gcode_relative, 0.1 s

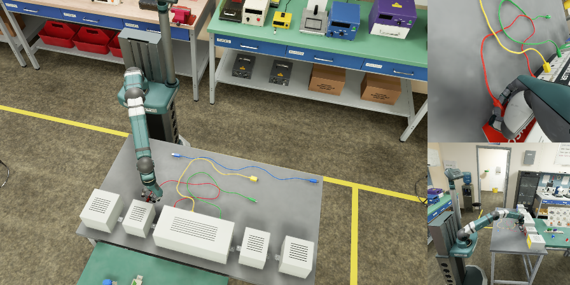R 687 318 890, 35 -47 -81, -7 85 -52, 1, tips 18 34 106, 18 57 108, 7 45 63. Base. Camera 1360 837 2369, -59 -17 -79, -28 96 0

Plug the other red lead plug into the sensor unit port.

G91 G1 X2.4 Y0.4 Z0.2 A0.3 B-1.3 C1.2 S0.4
